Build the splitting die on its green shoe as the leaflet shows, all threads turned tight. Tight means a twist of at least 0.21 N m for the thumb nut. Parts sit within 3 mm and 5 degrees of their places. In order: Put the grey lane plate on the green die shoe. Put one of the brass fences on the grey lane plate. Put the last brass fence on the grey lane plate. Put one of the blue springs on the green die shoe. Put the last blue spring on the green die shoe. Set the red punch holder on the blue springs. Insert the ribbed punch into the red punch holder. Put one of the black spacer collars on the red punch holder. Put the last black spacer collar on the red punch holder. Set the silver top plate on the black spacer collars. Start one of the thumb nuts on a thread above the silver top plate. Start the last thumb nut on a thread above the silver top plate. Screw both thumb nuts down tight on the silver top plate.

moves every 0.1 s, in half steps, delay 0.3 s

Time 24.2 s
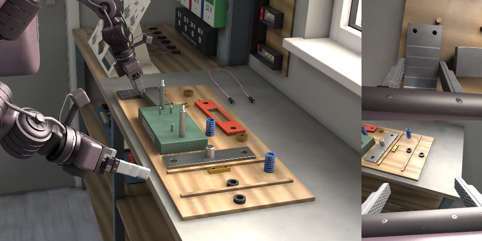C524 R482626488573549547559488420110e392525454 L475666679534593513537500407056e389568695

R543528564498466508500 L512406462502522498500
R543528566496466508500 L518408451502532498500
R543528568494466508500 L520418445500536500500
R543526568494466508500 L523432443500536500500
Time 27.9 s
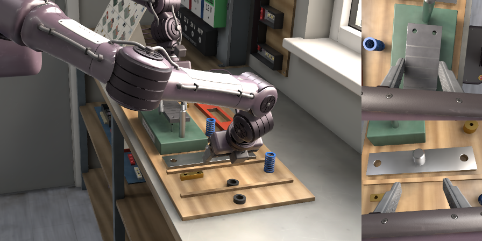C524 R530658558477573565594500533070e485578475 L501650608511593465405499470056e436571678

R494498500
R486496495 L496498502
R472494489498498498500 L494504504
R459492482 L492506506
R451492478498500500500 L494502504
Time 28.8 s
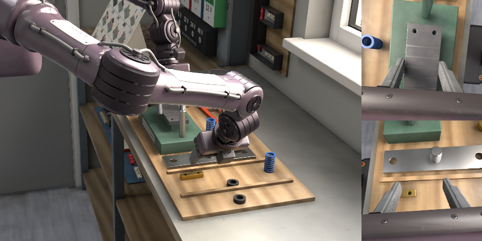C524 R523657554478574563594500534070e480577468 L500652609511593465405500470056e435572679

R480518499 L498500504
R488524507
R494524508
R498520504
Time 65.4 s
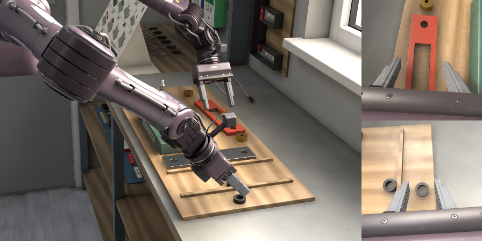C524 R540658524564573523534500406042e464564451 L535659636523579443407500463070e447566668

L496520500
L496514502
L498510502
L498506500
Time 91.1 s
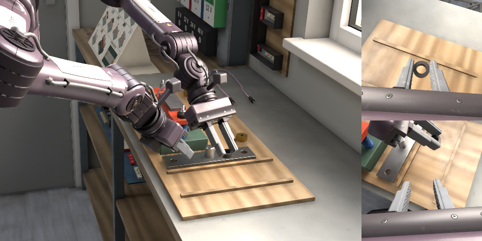C524 R508643537548573548571500429038e440562440 L533648549543567439418501443026e459574644

R534516580 L454456590500488500500
R534516580 L454458592500488500500
R533516576500498500500 L454462594500488500500e435470567
R527514565 L452468594500488500500
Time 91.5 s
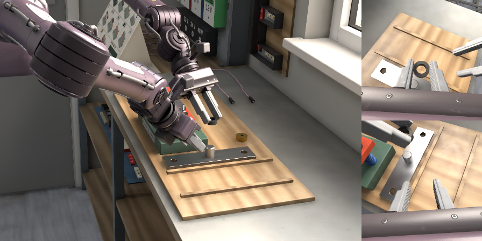C524 R515647552548573548571500429038e462562449 L525636569548567443423500436026e450567664

R522514551 L452470596500488500500
R514512537e534504544 L452476598500486502500
R509512524e525502533 L452480598500486502500
R503506512 L452484598500488500500
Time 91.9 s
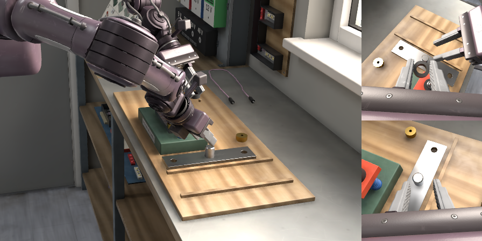C524 R523651568548573549572500430038e479564464 L515628589553567448430501429026e435561681

L452490598502488500500
R498498498 L452498594502486500500
L456510588500486500500
L465522570500490500500
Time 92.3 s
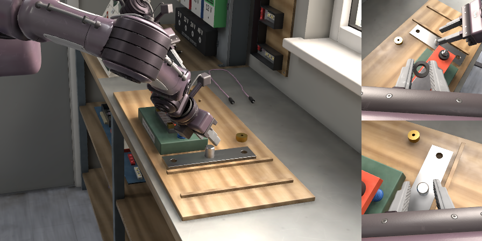C524 R525653573548573549571500430038e485564471 L504624611558567453437500422026e413558692

L476530549500494500500
L487532527
L494526510500498500500
L496514502
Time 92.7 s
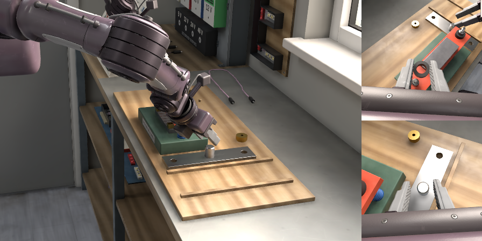C524 R525653572548573549571500430038e485564471 L495627629562567459444501417026e392560696

hold
hold
hold
hold
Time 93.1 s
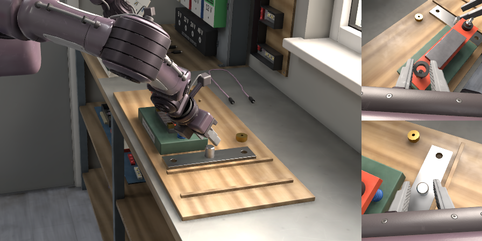C524 R525653572548573549571500430038e485564471 L494632631562567460445500416026e389561696

hold
L500498498
R498498496 L502498496
hold
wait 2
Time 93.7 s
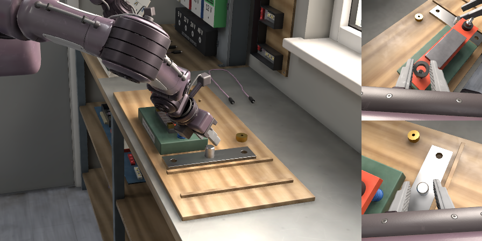C524 R525653572548573549571500430038e485564471 L495632631562567460445500416026e389561696

R504510506 L496512500
R510522510500502500500 L496524500
R508530508 L498524500
R502530502 L498518498
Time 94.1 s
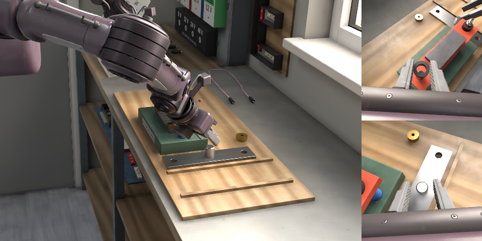C524 R525653572548573549571500430038e484564470 L495632631563567460445501416026e389561696

R498524498 L498514498
R498518498 L498512498
R496512498 L498514498
R498510498 L498514500
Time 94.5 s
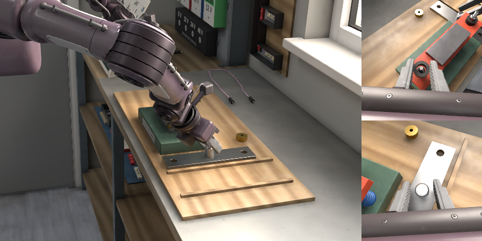C524 R527660574548573548571500429038e486567474 L495638631562567460445500416026e391562696

L498512500
L498510498
L498508498
L498506498e512494501
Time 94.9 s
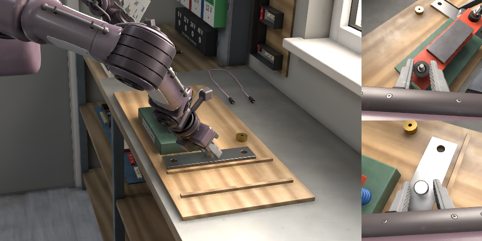C524 R526663574548573548571500429038e487569475 L495641631562567460446500416026e392563695

Le510494500
L498500500
hold
hold
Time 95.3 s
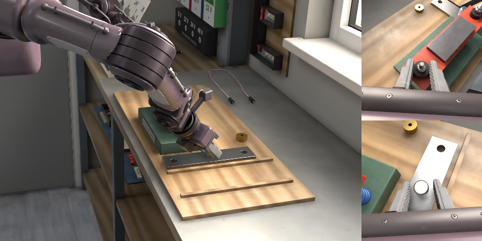C524 R526663574548573548571500429038e487569475 L495643631563567460445500416026e393563695

R498498500500500500462 L498500500500500500510
hold
hold
hold
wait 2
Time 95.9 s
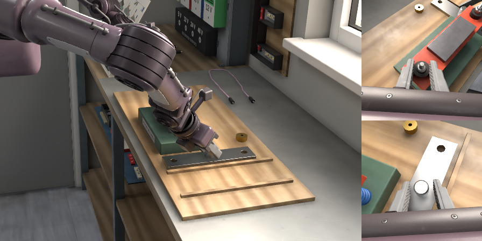C524 R526663574548573548571500429036e487569475 L495643631562567460445500416025e393563695

R498490498 L498486498
R498472498 L498462500
R498442502500500498500e498472492 L502444506502494504510
R498412506502496496500e495458486 L503438516506486508500
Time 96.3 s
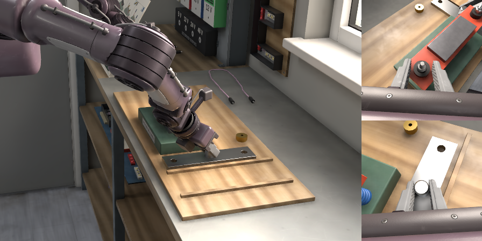C524 R526663574548573548571500429024e487569475 L495643631562567460445500416035e393563695

R491394512502488498500 L509450528508480510500
R485386521502480498500 L512470537507474514500
R483396531502470498500 L516488543507470518500
R480416535504464498500 L518500545507468518500
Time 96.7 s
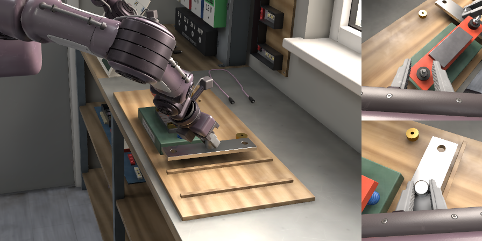C524 R526654574547574548572499430024e486564473 L496633633562570464450500414035e390560696

R478436535504462498500 L516508545507468520500
R476450535502464496500 L514512545505470520500
R476460535502464496500 L514516543503470520500
R474466533502462498500e511482521 L512522543503468520500
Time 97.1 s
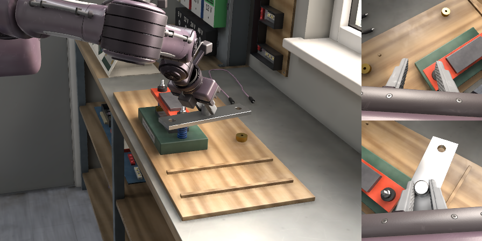C524 R522634579535574557585500447024e484556469 L499629642559579481470500405045e397557695

R475474531502462500500 L510524542503468520500
R475480531500464500500 L510526540501470520500
R473482531502464498500 L512528541499470520500e557496481
R475486531502464498500 L510530540497468520500e555496478
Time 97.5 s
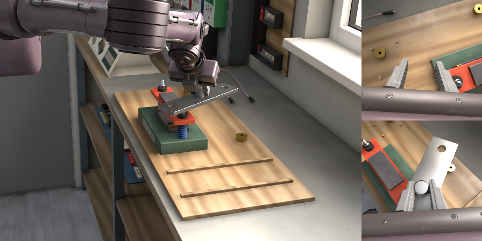C524 R517626587518573566597500474024e485553472 L503633652548588496493500400045e407555693

R475490529502464500500 L510530540497468520500
R475492527502464500500 L512532539497468520500
R475494527502462498500 L510534537495470520500
R475498527500462498500 L510534537493470518500
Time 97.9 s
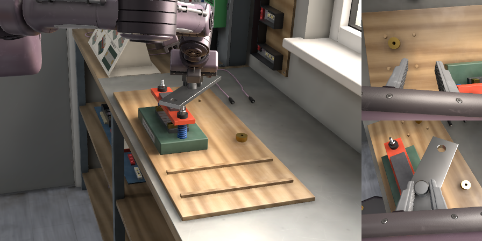C524 R512624595498573568600500503024e489550478 L506640662533594505517499402045e418555690

R475498527500464500500 L510536537491468518500
R475500527502466500500 L510538537491468518500
R475504525502466500500 L510536535491472516500
R475506523502464500500 L509534528491476514500
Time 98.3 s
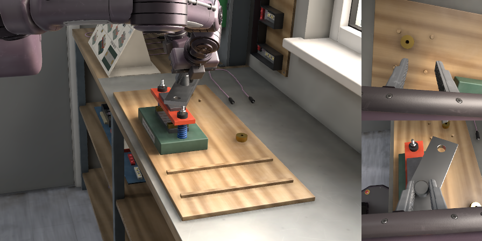C524 R508624600480573565596500529024e493549488 L509647670519598507538500407045e429557684

R479506521502468500500 L507528522494480510500
R483504517500476500500 L503522514496484506500
R486504509500482500500 L500514508498490504500
R490502506502486500500
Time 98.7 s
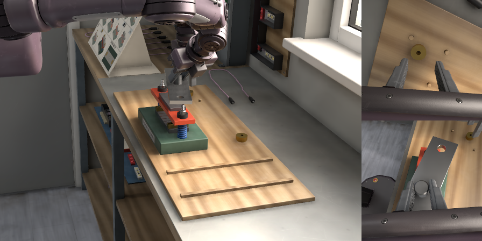C524 R502627608461573556582500557024e496548501 L512657678503600502560500420045e439562677

R494500500502492500500
hold
R498494496
hold
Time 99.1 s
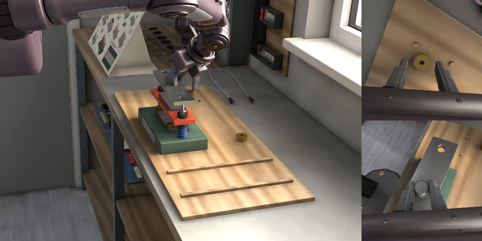C524 R499629611452573549572500570024e497548510 L513661681499600499566500425045e444565672

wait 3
L494496496
R496492494 L492496496
L494496496
R498492496
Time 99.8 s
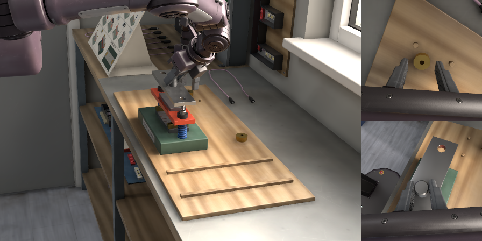C524 R499630611452573549571500570024e497548511 L513661681499600500566500425045e444565672

hold
R500494498 L496500496
R502498496500496500500 L494510496
R502504494500494500500 L494522494500502498500
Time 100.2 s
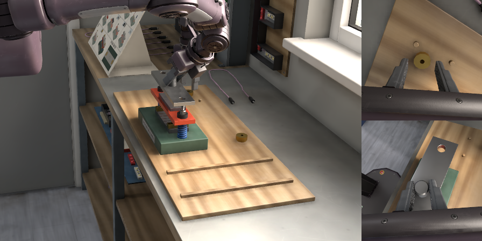C524 R499629611452573549571500570024e497548511 L513660681500600500566500425045e443565672

R500506496 L494524494
R500506496502498500500 L494518496
R498508496 L496512498
R498510496 L496508498
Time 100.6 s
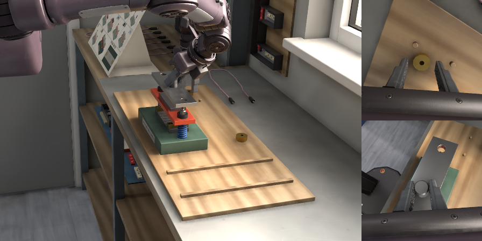C524 R499631611451573547569500572024e497548512 L513663680500600500565500424045e443567672

R498508496
R500506496 L496500496
R498508496 L496498496
R498510496
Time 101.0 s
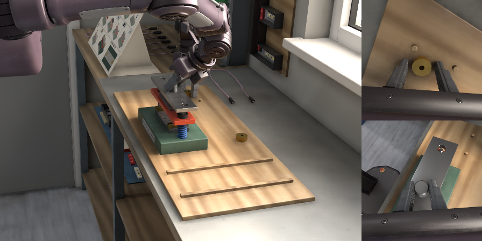C524 R499634611450573547569500573024e497550513 L513667681500600500565500424045e444569672

R498510496
hold
hold
hold
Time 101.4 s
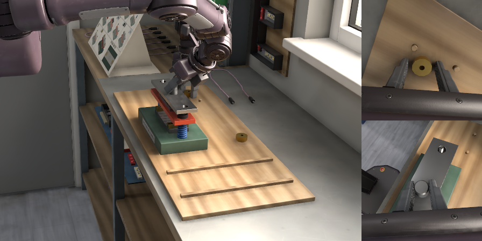C524 R499635611450573547568500573024e497550514 L513667680500600500565500424045e444569671

hold
hold
L500498498
hold
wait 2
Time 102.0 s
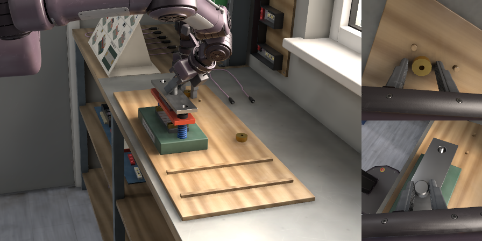C524 R499635611449572547568500573024e497551515 L513667680500600500565500424045e444569671

R498496496
R498482496
R498466496
R498458498 L496496498
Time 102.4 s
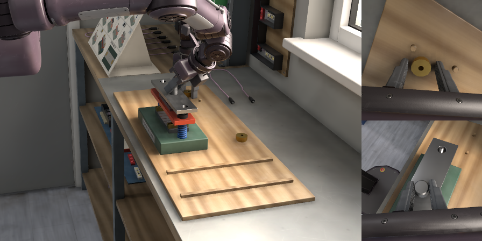C524 R499635611449572547568500573024e497551515 L513667680500600500565500424045e445569671

R498478496
R496502496
R496512496500502502500
R498512496
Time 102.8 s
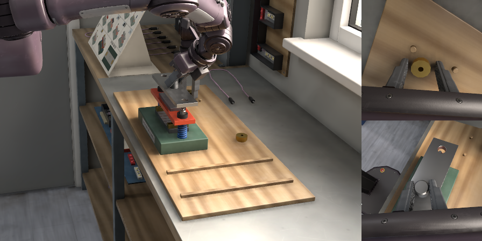C524 R500631611450573547569500573024e497548513 L513667680500600500565500424045e444569671

R500508496
R498506496
R498506498
R498508496
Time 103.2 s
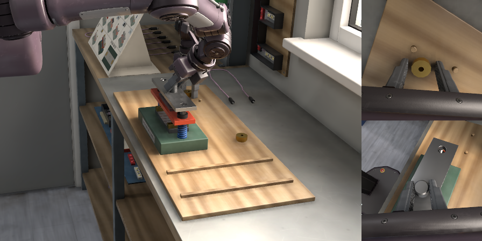C524 R499634611450573547569501572024e497550513 L513667681500600500565500424045e444569671

hold
R500498496
hold
hold
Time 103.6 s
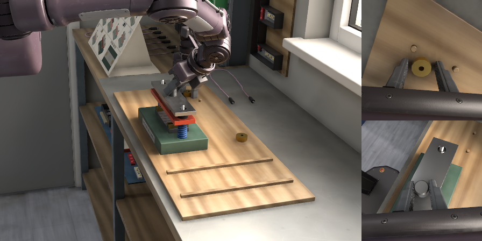C524 R499637611450573547569501572024e497551514 L513667681500600500565500424045e444569671

R500496498500500498511 L496496498500500500460
L496496498500500500460
L496498498500500500460
hold
L496498498500500500460
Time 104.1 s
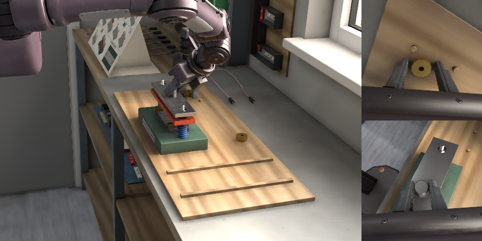C524 R499637611450573547569500572024e497552514 L513667680500600500565499424045e444569671

L496498496500500500469
R496498496 L496496496
R496478496 L494482494502498500500
R498458496500502500511 L493464488
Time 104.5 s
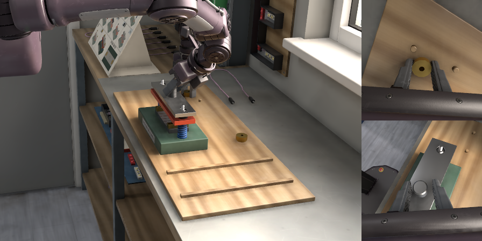C524 R499637611451573547569500572035e497551514 L513667680500600499565499424030e444569671

R506452494500508500500 L485450469500494500500
R518458493500516500500 L476442451500488500500
R532472493500524500500 L471434437500486500500e479454519
R542484492500530500500 L469432427500486500500e487438511
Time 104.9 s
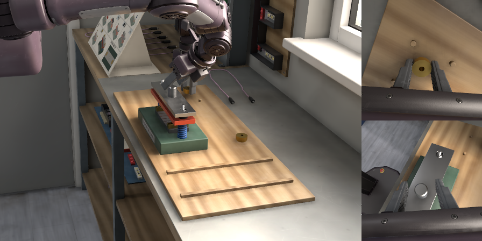C524 R500631611451573548570500571046e497549513 L512663679500600500566500425030e443567673

R544494490500534500500 L467432422500484500500e494434502
R547502488500536500500 L466436420500482502500e496436496
R546508490500536498500 L464438418500482502500e500444490
R546512490500534498500 L464442416500482502500e503452488
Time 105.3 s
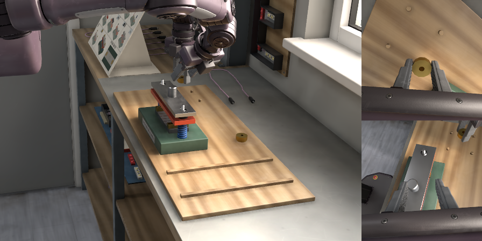C524 R508626610462573556583500556046e497548506 L506649664501600500574500433030e437557678

R546514490500534500500 L464448418500482502500e505454484
R548516490500536500500 L466456420500482502500e509462480
R548520490500536498500 L469474431500484502500e511472480
R546524490500536498500 L476490447500488500500e511478482
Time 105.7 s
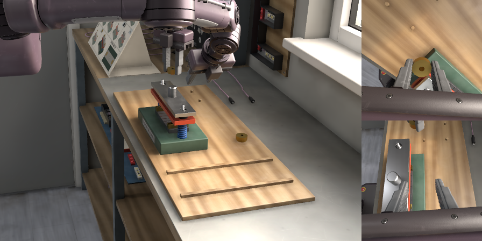C524 R518628608478573564595500532046e496551499 L499636647500600501583500444030e436544678

R546528490500536498500 L485508467498492500500e513494487
R546530490500534500500 L493518484
R548534490498534500500 L494512494
R546538490498536500500
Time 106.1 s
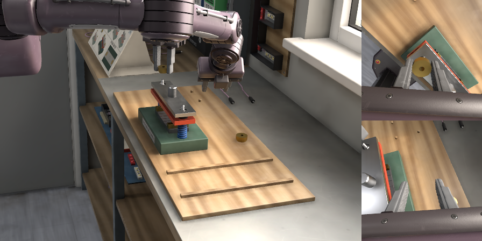C524 R529633606497574568600500505046e496555496 L493631633500600501588501453030e437537674

R545546488500536498500 L498498500
R543554486500534498500
R537558488500528500500
R526556491500520500500
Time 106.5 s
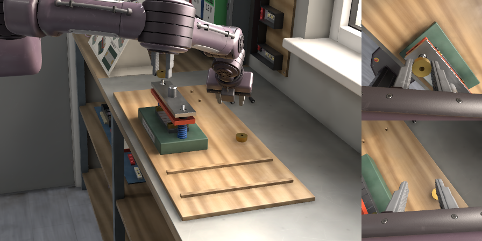C524 R539640604513574566598500481046e496561496 L493634632500600500589500454030e438537674

R514546497500512498500e501524522
R506534498500506498500
R500518498
hold
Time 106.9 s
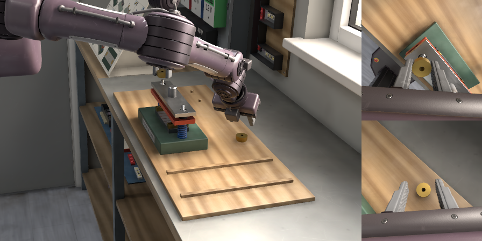C524 R548653602526574562592500461046e496569498 L493634632500600500589500453030e438538674

hold
R500510504500500502500 L500504500
R500524510 L500508502
R498528508 L500510502
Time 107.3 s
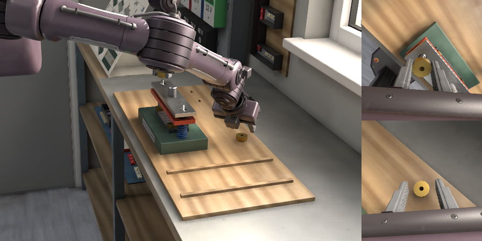C524 R549658602529574561591499458046e496571500 L493634632500600500588500453030e438537674

R498522502 L500506502
R498516498 L498504500
R496510498 L496504498
R496504500 L496504498
